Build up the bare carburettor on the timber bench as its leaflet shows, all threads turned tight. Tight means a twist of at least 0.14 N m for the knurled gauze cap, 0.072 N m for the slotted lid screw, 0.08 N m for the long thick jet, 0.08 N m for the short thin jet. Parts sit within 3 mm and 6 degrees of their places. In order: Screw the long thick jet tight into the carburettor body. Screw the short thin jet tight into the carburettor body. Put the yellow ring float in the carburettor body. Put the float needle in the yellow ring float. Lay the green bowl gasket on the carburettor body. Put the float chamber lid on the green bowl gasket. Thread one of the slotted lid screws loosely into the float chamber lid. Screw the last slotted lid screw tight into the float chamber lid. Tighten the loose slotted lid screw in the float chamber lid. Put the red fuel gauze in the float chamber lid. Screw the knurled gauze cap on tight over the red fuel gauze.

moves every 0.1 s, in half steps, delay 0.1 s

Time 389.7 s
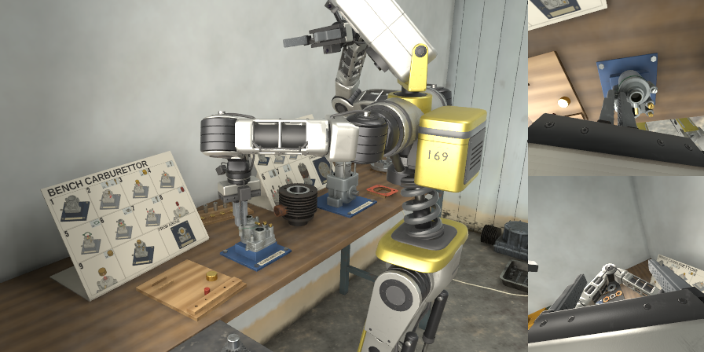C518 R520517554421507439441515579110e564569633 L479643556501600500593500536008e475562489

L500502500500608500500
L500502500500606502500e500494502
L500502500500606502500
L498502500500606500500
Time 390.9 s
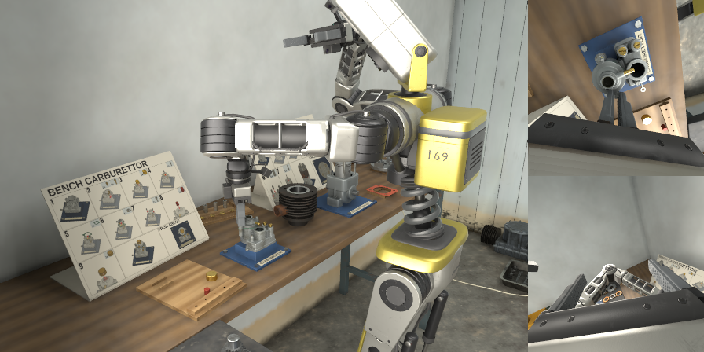C518 R520517554421507439441515579110e564569633 L479643556501600500523500403008e475562489

L498492500500406502500
L500496500500394500500
L500500500500390500500e500496502
L500500500500388500500
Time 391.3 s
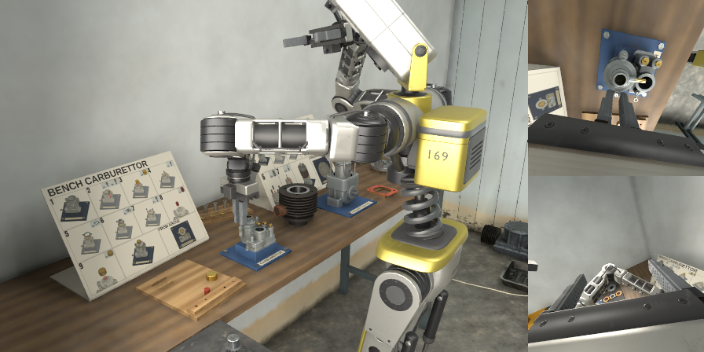C518 R520517554421507439441515579110e564569633 L478642556500600500578500437013e475562488

L500500500500388500500
L500500500500388500500
L500500500500386500500e500496502
L500500500500386500500
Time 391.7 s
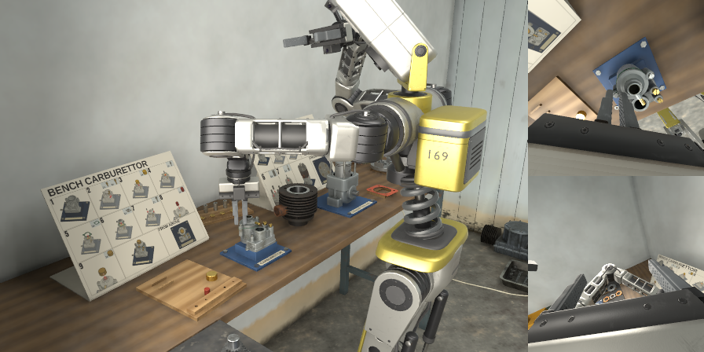C518 R519517554421507439441515579110e564569633 L478642556500600500599500517013e475562488

L500500502500388500500
L500500500498388500500
L500500500500388500500e500498502
L500500500500388500500
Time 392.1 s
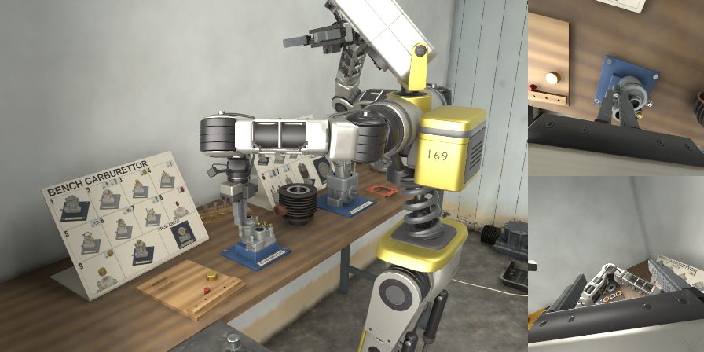C518 R519517554421507439441515579110e564569633 L478642556500600500552500585013e475562489

L500500500500388500500
L500502502500390500500
L500504500500410500500
L500508498500434500500e500496502
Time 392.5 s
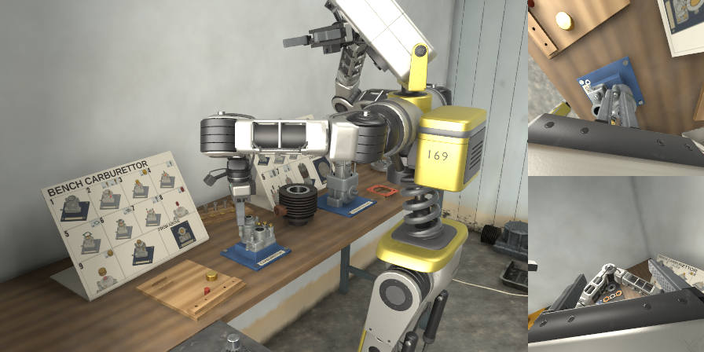C518 R519517554421507439441515579110e564569633 L479642556500600500471500596013e475562488

L500506500500464500500e500496504
L500502502500488500500
L500500500
hold
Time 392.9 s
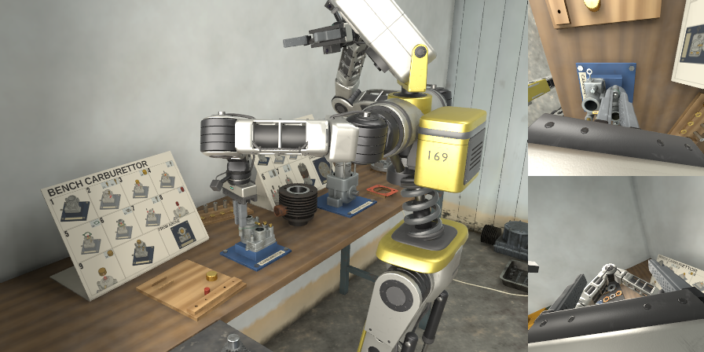C518 R519517554421507439441515579110e564569633 L478643556500600500442500582013e475562489

hold
hold
L500500500500548500488
L500500500500598500500
L500500500500614500500
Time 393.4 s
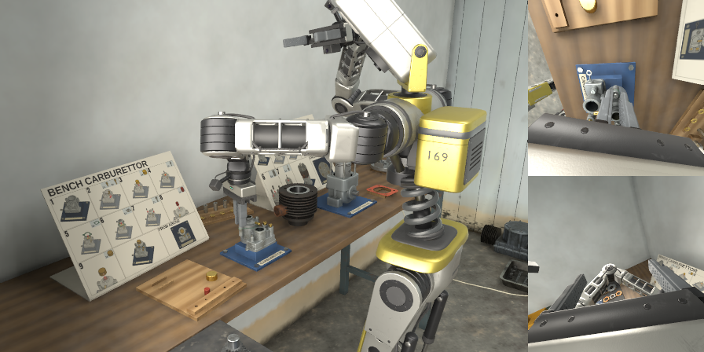C518 R519517554421507439441515579110e564569633 L479643556500600500455500589009e475562489

L500500500500614500500e500496502
L502500500500616500500
L502500500500618500500
L502502498500618500500
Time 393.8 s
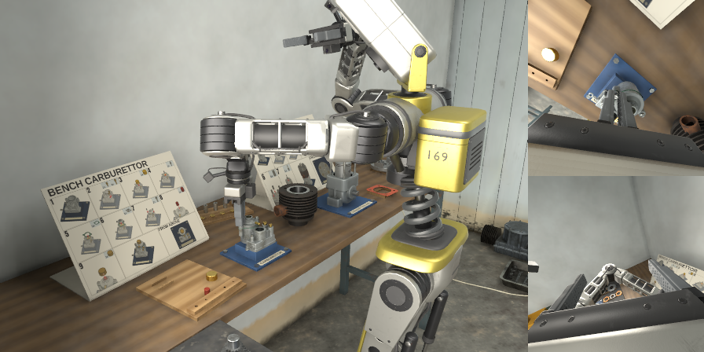C518 R519517554421507439441515579110e564569633 L478643556500600500539500592008e475562489

L502502498498616500500e500494502
L502502498498614500500
L500502498498616500500
L500502498500616500500
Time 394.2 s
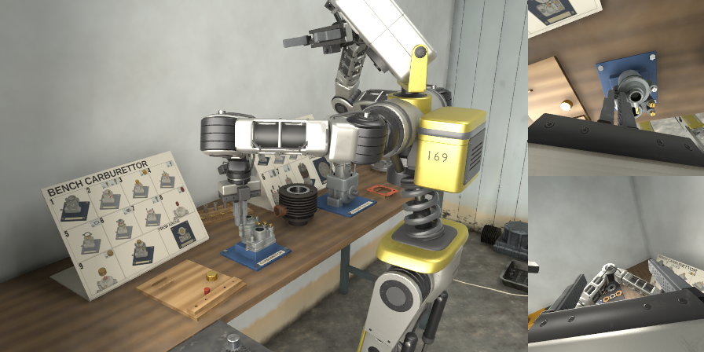C518 R519517554421507439441515579110e564570633 L479643556500600500596500529008e475561489

L500502498500616500500e500496500
L500502498500616500500
L500502500500616500500
L500502500500616500500
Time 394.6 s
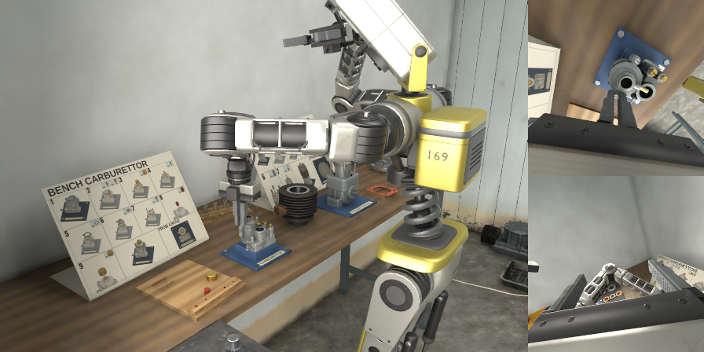C518 R520517554421507439441515579110e564569633 L479643556500600500583500445008e475561489

L500502500500608500500
L498502500500568500500e500494502
hold
hold
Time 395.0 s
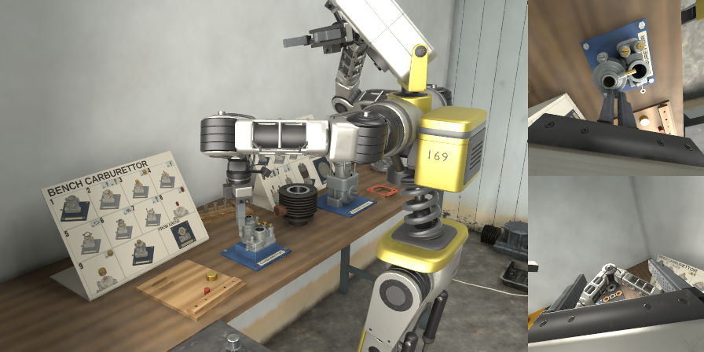C518 R520517554421507439441515579110e564569633 L479643556500600500525500403008e475561489

L500502500500500500500
L500502500500500500510
L500502500500500500505
hold
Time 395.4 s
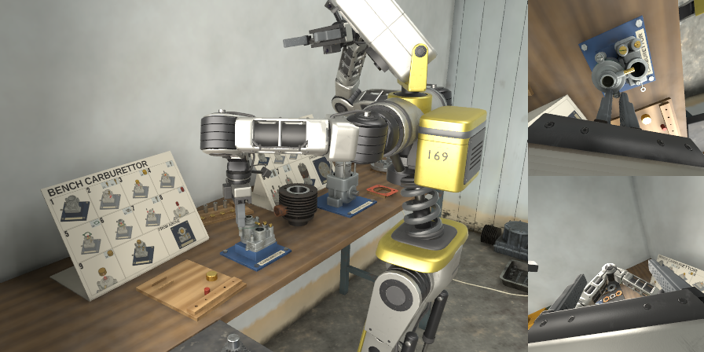C518 R519517554421507439441515579110e564569633 L478643556500600500524500403018e475561489

L500500502
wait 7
L500498502
hold
hold
hold
L502496500500484500500
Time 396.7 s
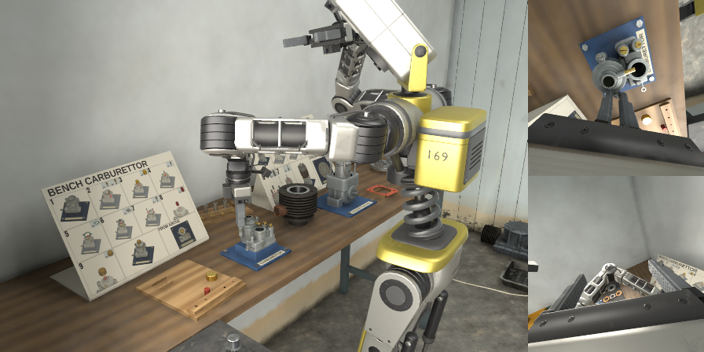C518 R519517554421507439441515579110e564569633 L478643556500600500524500403012e475561489

L502492500500464500500
L500494500500434500500
L500500498500412500500
L500502498500438500500
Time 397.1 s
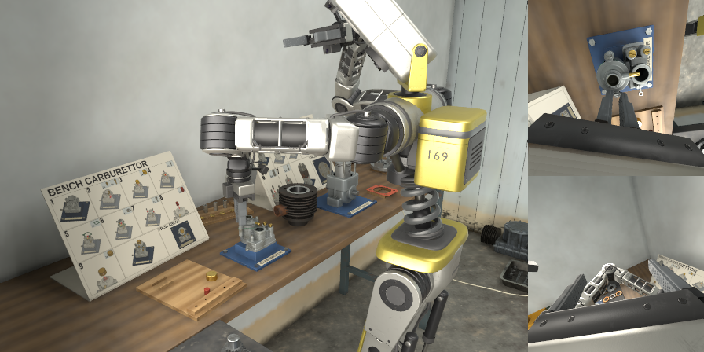C518 R520517554421507439441515579110e564569633 L479642556500600500550500414013e475561489

L500500500500478500500
hold
hold
L500500500500500500488
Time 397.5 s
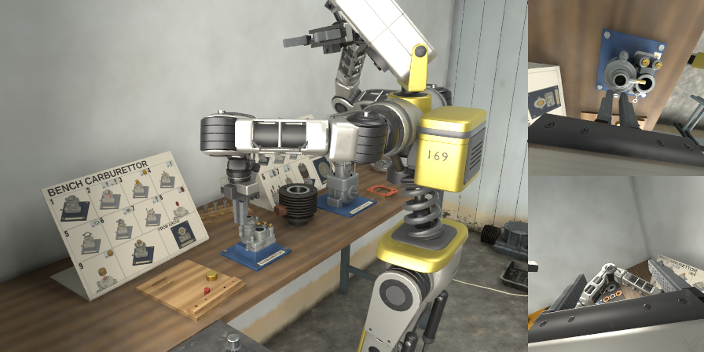C518 R519517554421507439441515579110e564569633 L479642556500600500572500431013e475561489

hold
hold
L500506500
L500512500
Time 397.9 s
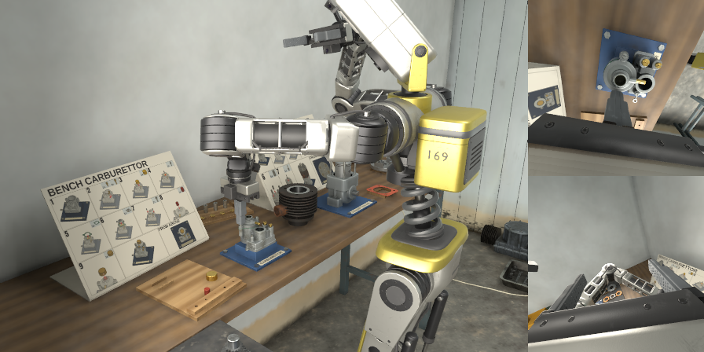C518 R519517554421507439441515579110e564569633 L479642556500600500572500431000e475561489

L500514500
L500520500
L500524500
L500530500
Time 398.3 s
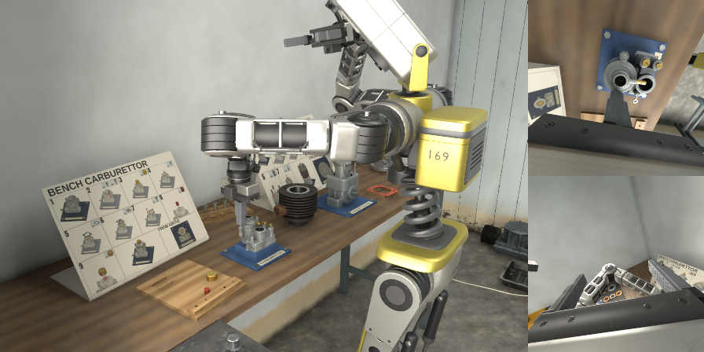C518 R520517554421507439441515579110e564569633 L479643556500600500572501431000e475562489

L500532500
L500534498
hold
L500536500498508498500
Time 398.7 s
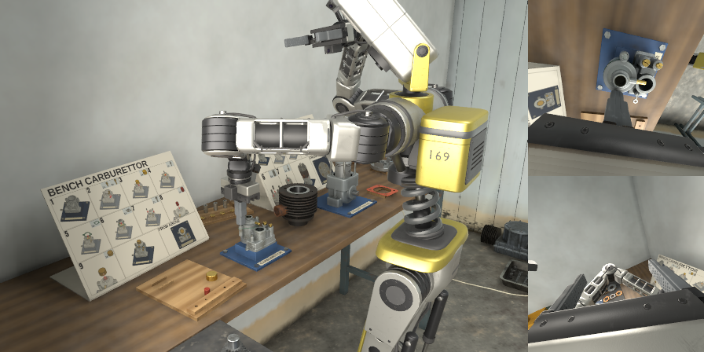C518 R520517554421507439441515579110e564570633 L479643556499600500572501431000e475562489

L500536500498524498500
L500534500500534498500
L500534500500538498500
L500534500500540498500
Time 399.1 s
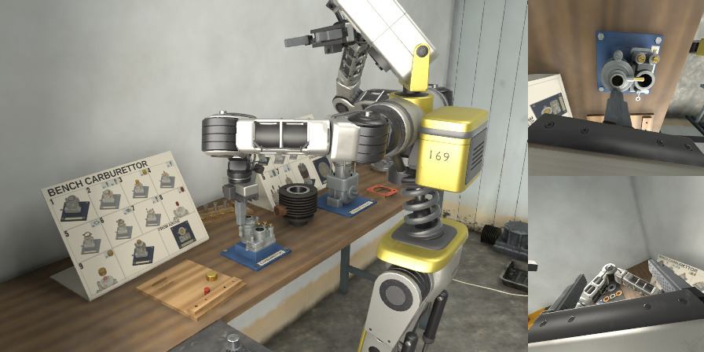C518 R520517554421507439441515579110e564570633 L479643556499600500559500419000e475562489

L500534500500540498500
L500536498500538498500
L500534498500538498500
L500534498500530498500
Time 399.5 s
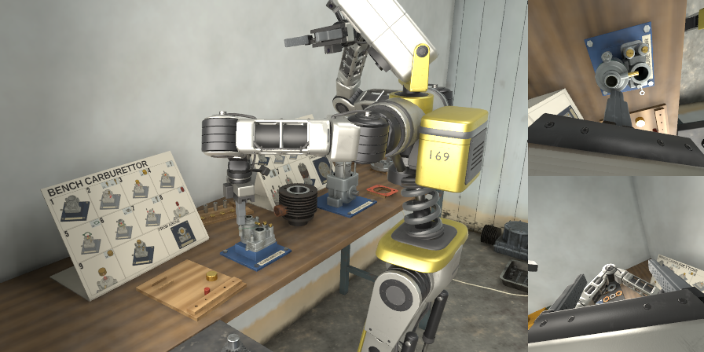C518 R520517554421507439441515579110e564569633 L479643556499600500534501406000e475562489

hold
hold
L498534498498502498500
hold
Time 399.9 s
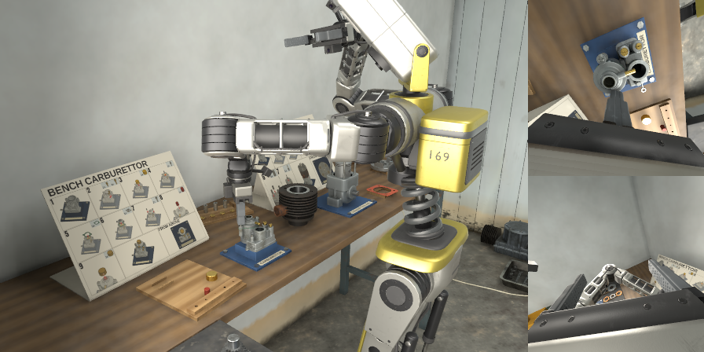C518 R520517554421507439441515579110e564569633 L479643556500600500525500403000e475562489

hold
L500526498
L500516498
L500506498
L500496498
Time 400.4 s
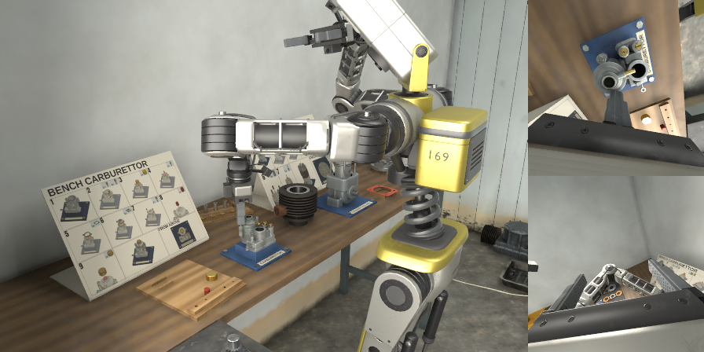C518 R520517554421507439441515579110e564569633 L479643556500600500525500403000e475562489

L498486498
L500480500
L500488500
hold
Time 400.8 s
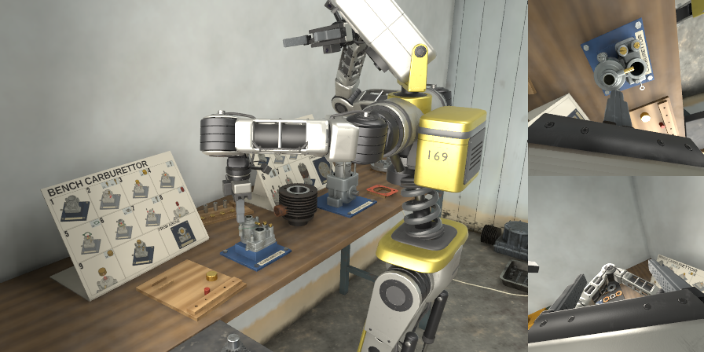C518 R519517554421507439441515579110e564569633 L479640556500600500525500403000e475561488

hold
L500500500
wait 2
L500490500500500500528
L500480496500496500500
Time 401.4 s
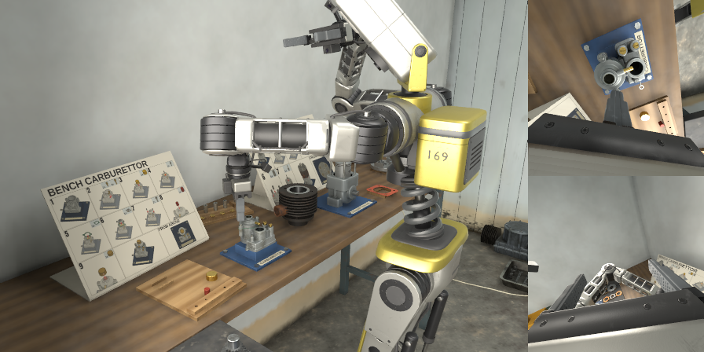C518 R519517554421507439441515579110e564569633 L479639556500600499525499403000e475560488

L492480477502472504500
L484488451503444508500
L478496428505418512500e512490427
L473500414507402513500
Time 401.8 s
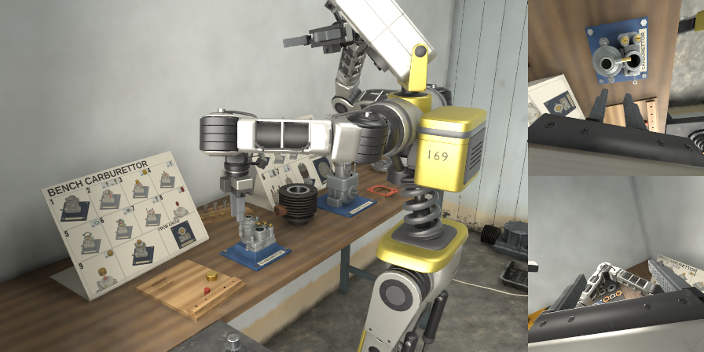C518 R519517554421507439441515579110e564569633 L476636548496600501552503415028e476559481

L470500408511396513500
L470500408513394513500
L472500408517394513500
L472502408519394512500
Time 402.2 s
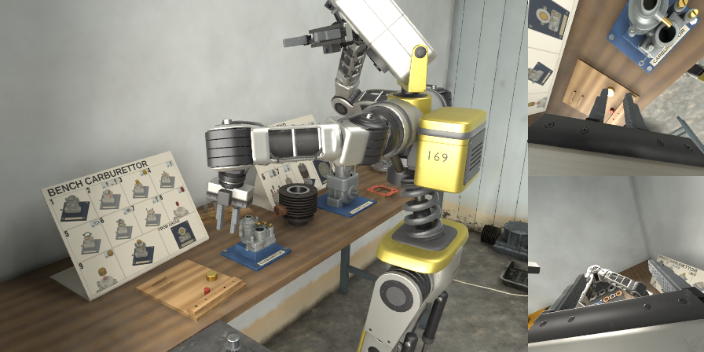C518 R519517554421507439441515579110e564569633 L470636528485599502596516477028e482560461

L472504410523394510500e557516415
L473510416525396510500
L476526430529398512500
L479544444531398511500
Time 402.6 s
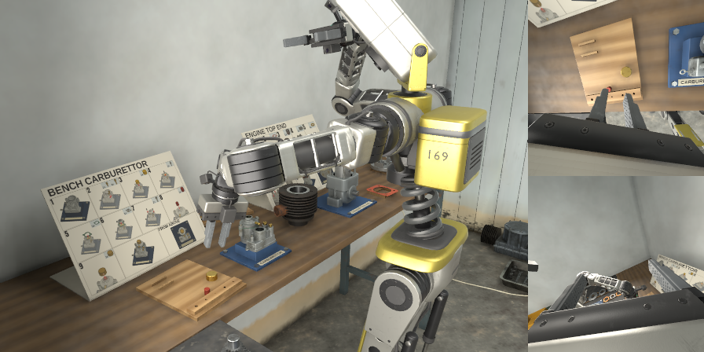C518 R520517554421507439441515579110e564569633 L464637509474596504581520556028e494564442

L485560461533402509500
L490570477531412509500
L495562488525436506500
L498542498516460505500
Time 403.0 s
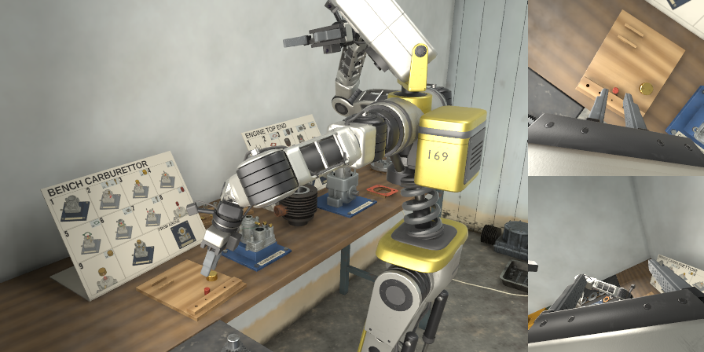C518 R519517554421507439441515579110e564569633 L461651502464593504525505597028e499567437

L500522500508480503500
hold
hold
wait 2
L496510500
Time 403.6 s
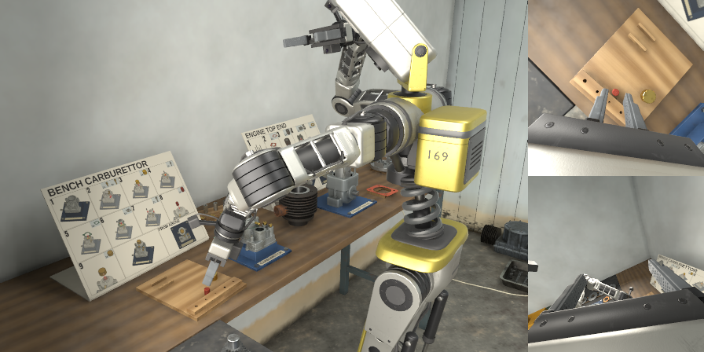C518 R519517554421507439441515579110e564569633 L461655502461592505512500599028e497568438

L492522501500498498500
L490526503
L488526503500500500500
L492520501
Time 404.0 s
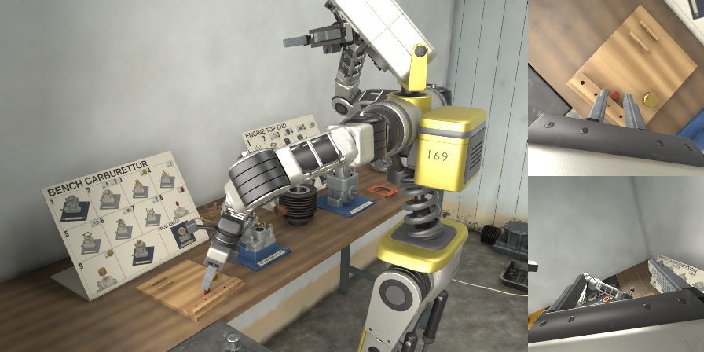C518 R519517554421507439441515579110e564569633 L459659502462593504511500599028e495568441

L496512500
hold
hold
L500500500
